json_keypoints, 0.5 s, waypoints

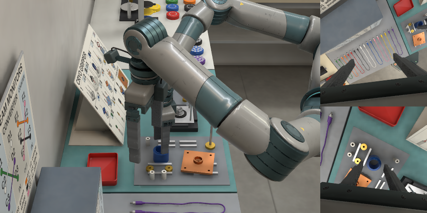R 558 152 856, 0 0 -100, 61 -79 0, 67. L 451 560 1212, 0 0 -100, 0 -100 0, 128. Base. Camera 105 1450 1979, 27 -77 -58, -94 -34 1
{"right": {"points": [557.9, 152.3, 976.3, 531.4, 186.9, 856.3, 584.6, 117.9, 856.3]}, "left": {"points": [451.6, 560.5, 1331.6, 451.6, 486.4, 1211.7, 451.3, 634.4, 1211.6]}, "base": [0.0, 0.0, 0.000]}

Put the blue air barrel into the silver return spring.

{"right": {"points": [558.4, 150.7, 936.9, 531.9, 185.2, 816.9, 585.1, 116.2, 816.9]}, "left": {"points": [451.6, 560.3, 1331.6, 451.6, 486.3, 1211.6, 451.4, 634.3, 1211.6]}, "base": [0.1, 0.0, 0.000]}
